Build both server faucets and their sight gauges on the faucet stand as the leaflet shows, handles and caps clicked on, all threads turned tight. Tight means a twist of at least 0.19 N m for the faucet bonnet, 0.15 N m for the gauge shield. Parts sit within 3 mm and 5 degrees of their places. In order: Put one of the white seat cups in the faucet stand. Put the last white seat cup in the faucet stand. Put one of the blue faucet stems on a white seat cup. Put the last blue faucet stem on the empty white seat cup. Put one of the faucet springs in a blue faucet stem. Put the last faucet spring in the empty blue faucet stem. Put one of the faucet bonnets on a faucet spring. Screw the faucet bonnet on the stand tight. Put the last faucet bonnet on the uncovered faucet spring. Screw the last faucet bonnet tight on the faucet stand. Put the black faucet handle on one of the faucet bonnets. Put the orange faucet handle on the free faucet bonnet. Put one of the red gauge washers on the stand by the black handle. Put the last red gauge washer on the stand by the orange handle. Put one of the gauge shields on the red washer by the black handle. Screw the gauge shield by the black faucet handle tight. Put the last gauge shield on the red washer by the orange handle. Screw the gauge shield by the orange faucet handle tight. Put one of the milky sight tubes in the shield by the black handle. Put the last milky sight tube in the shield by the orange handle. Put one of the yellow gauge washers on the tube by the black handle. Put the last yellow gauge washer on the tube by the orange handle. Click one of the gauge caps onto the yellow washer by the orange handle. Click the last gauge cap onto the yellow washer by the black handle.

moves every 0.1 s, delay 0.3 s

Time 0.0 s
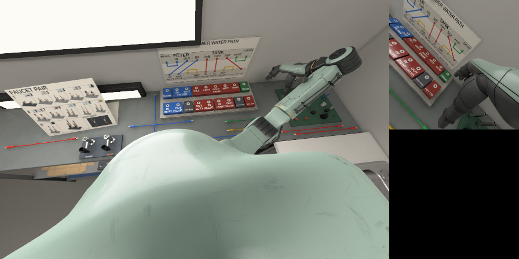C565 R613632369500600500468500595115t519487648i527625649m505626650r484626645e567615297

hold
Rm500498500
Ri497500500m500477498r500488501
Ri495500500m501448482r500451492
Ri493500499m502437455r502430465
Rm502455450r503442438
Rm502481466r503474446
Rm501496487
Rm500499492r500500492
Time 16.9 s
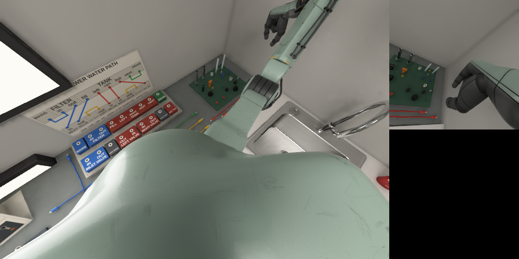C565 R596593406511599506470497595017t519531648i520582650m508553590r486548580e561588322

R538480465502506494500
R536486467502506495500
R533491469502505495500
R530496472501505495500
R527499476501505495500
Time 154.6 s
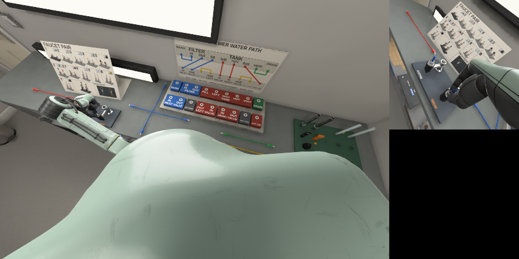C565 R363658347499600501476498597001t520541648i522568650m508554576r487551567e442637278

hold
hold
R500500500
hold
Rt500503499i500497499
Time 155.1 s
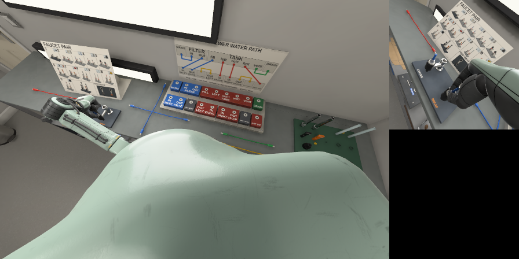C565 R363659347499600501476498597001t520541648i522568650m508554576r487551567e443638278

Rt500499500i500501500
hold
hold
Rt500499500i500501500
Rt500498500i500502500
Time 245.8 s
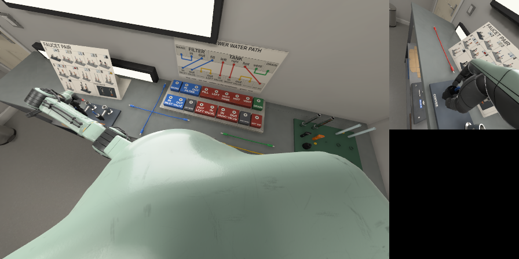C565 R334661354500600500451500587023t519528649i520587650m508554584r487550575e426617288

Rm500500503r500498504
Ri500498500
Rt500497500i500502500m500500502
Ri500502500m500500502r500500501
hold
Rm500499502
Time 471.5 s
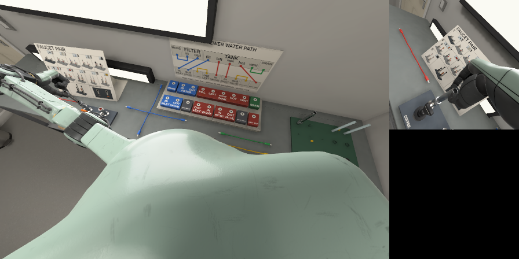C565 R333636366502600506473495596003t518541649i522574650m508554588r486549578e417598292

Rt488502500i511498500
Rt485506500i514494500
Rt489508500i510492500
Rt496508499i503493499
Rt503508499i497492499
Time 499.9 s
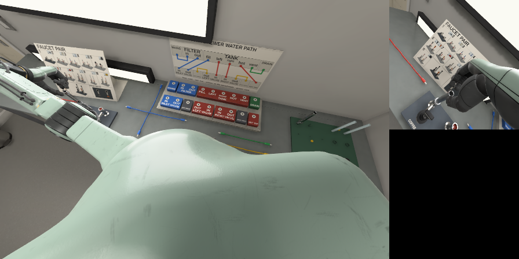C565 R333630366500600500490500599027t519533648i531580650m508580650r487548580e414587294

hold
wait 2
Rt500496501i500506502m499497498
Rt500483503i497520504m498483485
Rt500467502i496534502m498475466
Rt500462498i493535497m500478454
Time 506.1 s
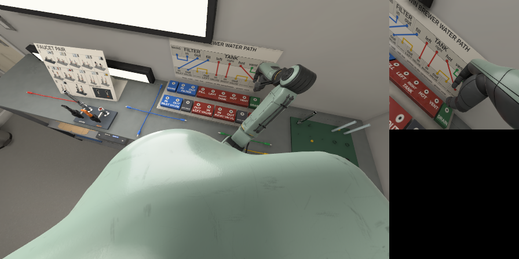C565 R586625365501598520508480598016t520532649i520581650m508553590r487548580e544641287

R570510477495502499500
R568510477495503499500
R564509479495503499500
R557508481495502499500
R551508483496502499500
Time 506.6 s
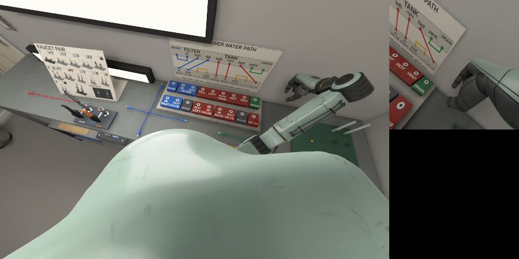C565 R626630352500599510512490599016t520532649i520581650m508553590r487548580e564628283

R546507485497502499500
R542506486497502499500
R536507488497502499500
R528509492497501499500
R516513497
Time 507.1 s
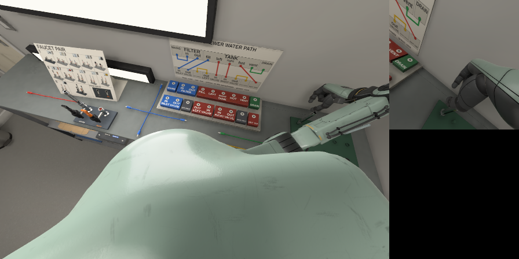C565 R656635341499600503516498599016t520532649i520581650m508553590r487548580e581611279

R506515500
R500511501
hold
R499500501500500499500
hold
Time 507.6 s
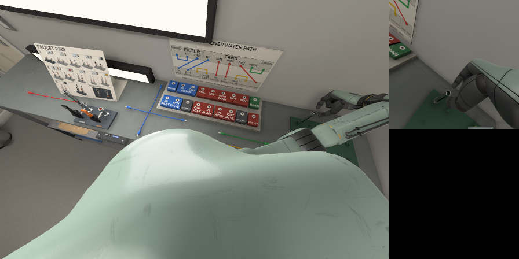C565 R666641337499600500517501599016t520532649i520581650m508553590r487548580e587599277

R499501501
R500505502
R500509503500499499500
R499512503
R499513502
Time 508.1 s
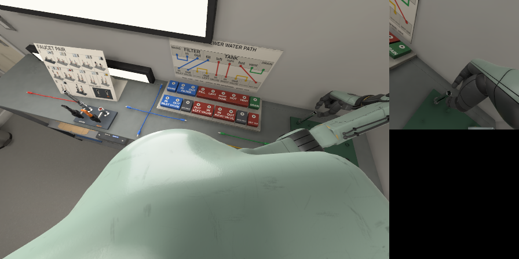C565 R666642337500600500517500599016t520532649i520581650m508553590r487548580e587600278

R500512501
R500511500
R499510500
R500507500
hold
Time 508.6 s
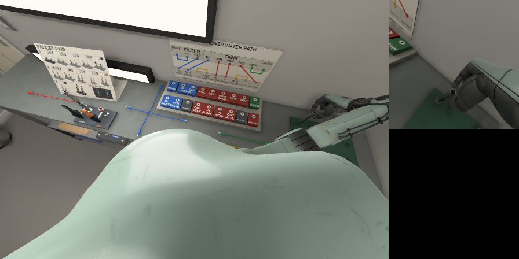C565 R666649338501600499516500599016t520532649i520581650m508553590r487548580e586602278

hold
Rt500501500i500498500
Rt500505500i500495500
Rt500506500i501494500
Rt500505500i501493500
Rt500505500i501493500
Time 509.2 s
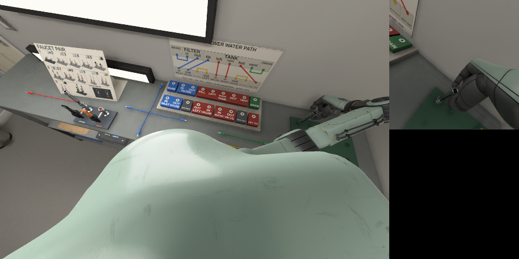C565 R666651338501600500516500599015t520532649i521580650m508553590r487548580e586602278

Rt499505500i500494500
Rt500501499i500497499m500500499
Rt501507498i501492497m500500498r500500498
Rt501513496i502487495m500499496r500500496
Rt502516495i503485495
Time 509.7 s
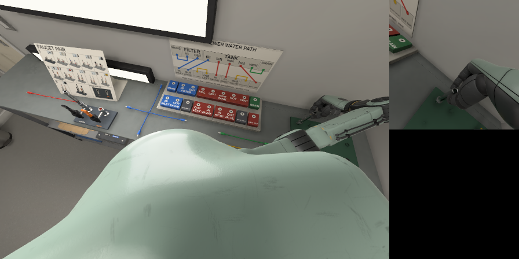C565 R666651338501600500516500599005t519538649i521572651m508552590r487548580e586602278

R499500500m500500496r500500496
Rt502516495m500500496r500500497
Ri502485495m500500496r500500497
Rm500500496r500501497
hold
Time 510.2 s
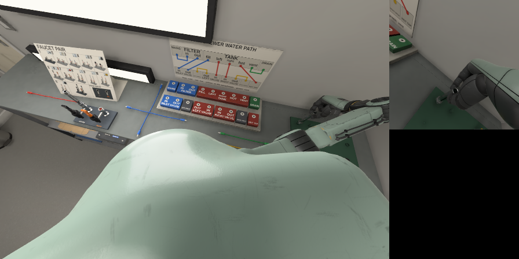C565 R666651338501600500516500599003t520539648i522571650m508552585r487548575e586602278

Rm500500496r500501497
R500498500
R500495500m500501497r500501497
R500490500
R500485500
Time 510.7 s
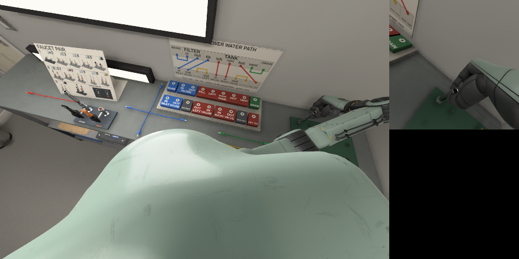C565 R666651338501600500516500599003t520539648i522571650m508552579r487550570e586603278

R500482499m500501499r500501499
R499480499
R492481501501499500500
R479485504502498500500
R468490506502498501500
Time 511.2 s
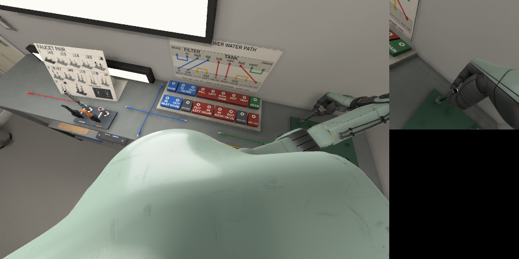C565 R666645338501600500516500599003t520540648i522571650m508554576r487551567e586601278

R461492507502498501500
R458493507503498500500
R454494508503497500500
R449493509504497501500
R446492510504497501500
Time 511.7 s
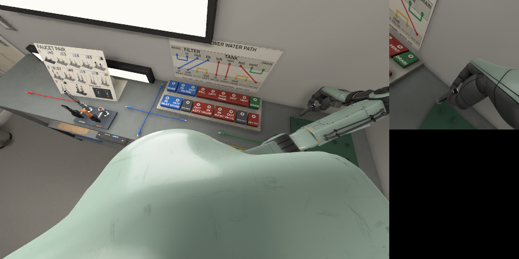C565 R652637341501600503513496599004t519540648i522571650m508554576r486551567e580612278

R440492511504496501500t503515496
R434491512504495501500
R429490513505495502500
R427490512505495502500
R425491512505495501500
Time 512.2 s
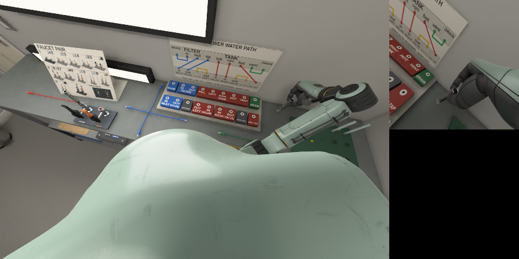C565 R622633347502599511507489599004t520540648i522571650m508554576r486551567e565630278

R424492512505495501500
R424493511505495501500
R424493510505495501500
R423494509504494501500
R423495509502494502500
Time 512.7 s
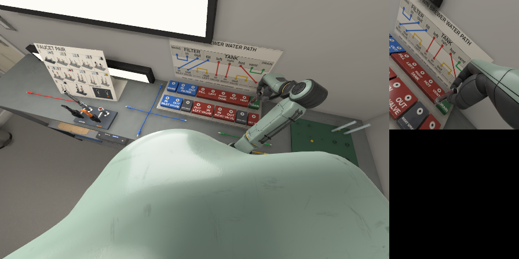C565 R582628354501598521499479598004t520540649i522571650m508554576r486551567e546643279

R424496508500494502500
R426497507500493501500
R428498506500493501500
R431499505500494501500
R433499505501495501500
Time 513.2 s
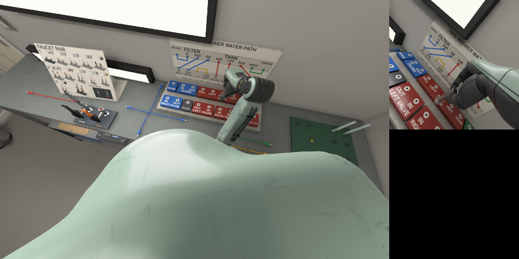C565 R540625360499597525489475596004t520540649i522571650m508554576r486551567e526651281

R435499504501495501500
R436500503500494501500
R437500502500494501500
R439500502500495501500
R439500501501495501500
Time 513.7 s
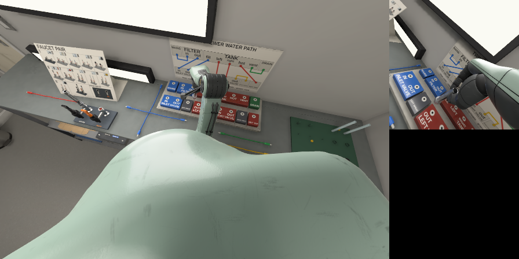C565 R503625363496597525480475595004t520540649i522571650m508554576r486551567e509653283

R438501500501495501500
R437502500500495501500
R437501500498495500500
R437501499497495499500
R434502499496496499500
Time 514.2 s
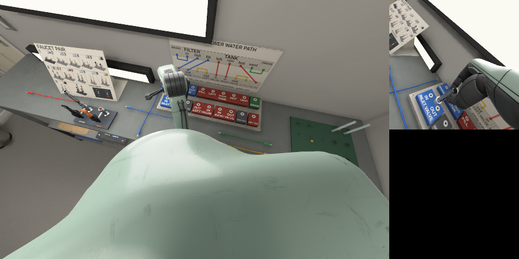C565 R468625364493597525471474592004t520540649i522571650m508554576r486551567e494654284

R428502498496496499500
R424502497496495499500
R424502496496495498500
R425502496496495498500
R426503495496496499500
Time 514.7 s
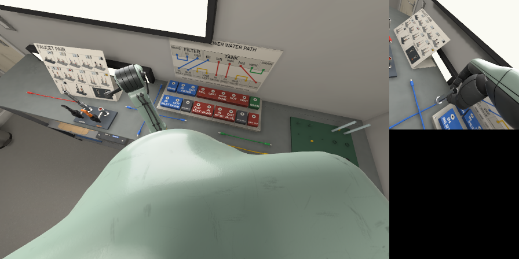C565 R431626363494598517463482591004t520540649i522571650m508554576r486551567e475649288

R430503495496496500500
R435502496497496500500
R442502497497496499500
R449502498497497499500
R457502499498497500500
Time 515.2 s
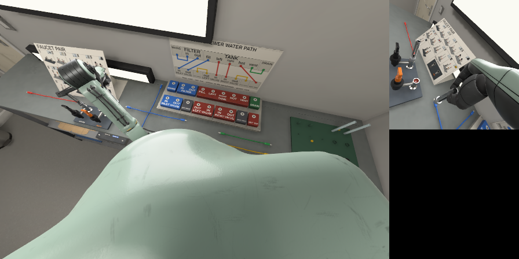C565 R390628360497600508455492589004t520540649i522571650m508554576r486551567e453638291

R463502499498497501500
R473504499498498501500
R484509500
R493511501
hold
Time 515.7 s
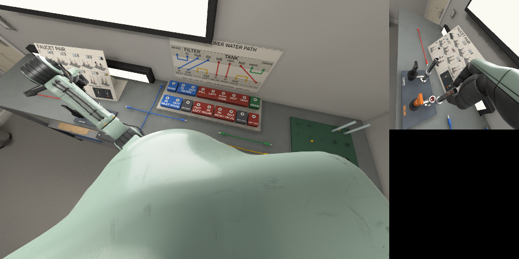C565 R365630358500600503450497586004t520540649i522571650m508554576r486551567e439627292

R501501501
hold
hold
hold
hold
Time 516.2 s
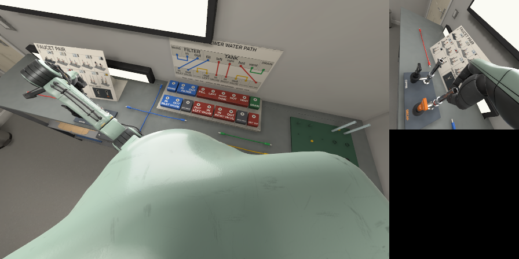C565 R362633358499600502449497586004t520540649i522571650m508554576r486551567e438626291

R501501500501500499500
R501502500501500497500
R500504500
R500505501t503515496
R500506500
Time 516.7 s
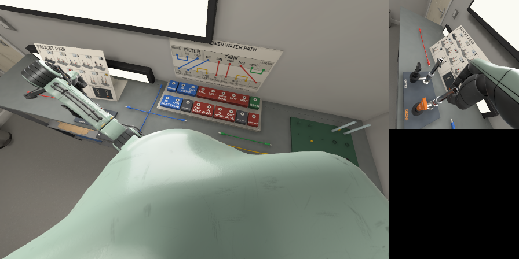C565 R362634359500600503449497586004t520540649i522571650m508554576r486551567e438626291

R501504500
hold
hold
Rt501507498i501493498
Rt500501499i500499499m500500502r500500501
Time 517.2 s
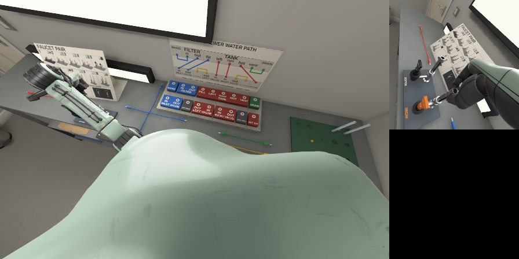C565 R362636359501600503449498586004t521539649i522571650m508554576r486551567e438627291

Rt500496500i500504500m500500503r500499502
Rt498496500i502504500m500500503r500499503
Rt493499500i507502500m500500503r500499503
R500500500t488503500i511497500r500500503
Rt487507500i512494500m500500502r500500502
Rt492507500i507493500m500500502r500500502
Rt499507500i501493500
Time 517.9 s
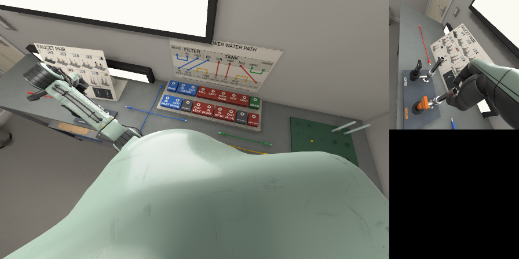C565 R362636359501600503449498586010t519535649i525575650m508554580r487550570e438627291

Rt505508500i496492499
Rt507508499i495492498m500500501
Rt507505499i496496498r500500501
Rt507504499m500500501
Rt508504499i496497498
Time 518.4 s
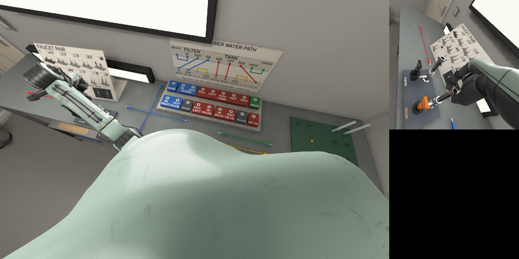C565 R362636359501600503449498586000t507543649i535565651m508554582r487550573e438627291

Rt509504499i496497498
Rt510504499i495497499m500500501
Rt510505498i494496498
Rt510506498i494495498
Rt509507498i495494498
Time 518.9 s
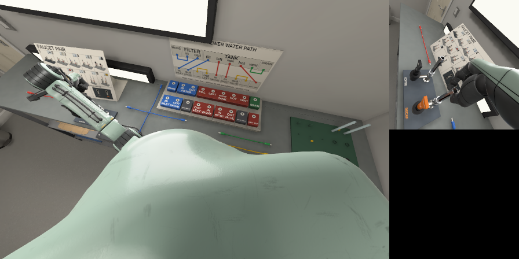C565 R362636359501600503449498586000t511542649i531567650m508554583r487550574e438627291

Rt508508498
Rt505500500i498501500
Rt503497500i499504500
Rt501496499i500504499
Rt496498499i505503499
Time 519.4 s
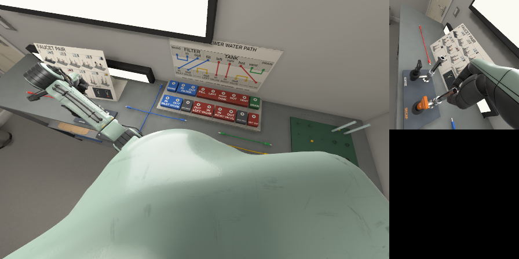C565 R362636359501600503449498586005t519538649i522571651m508554584r487550574e438627291

Rt489501500i510499500
Rt486506500i513495500
Rt488507500i511493500
Rt496508500i505493500
Rt502508500i498493499
